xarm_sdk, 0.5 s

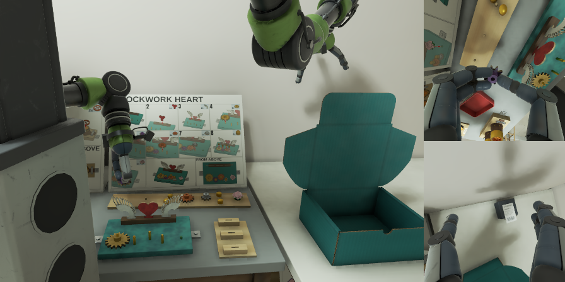R 729 -423 348, 56 -20 -81, 21 -91 37, 126, tips 0 -75 146, 12 74 147, -12 74 147. L 286 45 90, 2 -1 -100, -76 -65 -1, 7, tips 0 13 129, 12 -11 130, -12 -11 130. Base. Camera -356 -356 463, 91 24 -33, 27 -96 3
right.set_servo_cartesian([728.9, -423.2, 348.5, 155.6, -27.6, 24.6])
right.set_gripper_position(850)
right.move_thumb(0.0, -74.9, 145.6)
right.move_index(11.5, 73.6, 146.7)
right.move_middle(-11.5, 73.6, 146.7)
left.set_servo_cartesian([285.7, 44.6, 90.3, -179.6, -1.2, -49.8])
left.set_gripper_position(46)
left.move_thumb(0.0, 12.6, 128.6)
left.move_index(11.5, -11.5, 130.3)
left.move_middle(-11.5, -11.2, 130.1)
base.move(0.0, 0.0, 0.0)

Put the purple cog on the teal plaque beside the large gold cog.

right.set_servo_cartesian([729.4, -423.1, 348.4, 155.6, -27.6, 24.6])
left.set_servo_cartesian([184.5, -32.0, 108.3, -180.1, -1.7, -71.0])
left.set_gripper_position(26)
left.move_thumb(0.0, 10.4, 128.2)
left.move_index(11.5, -9.6, 129.4)
left.move_middle(-11.5, -10.2, 129.5)
base.move(0.1, 0.0, 0.0)
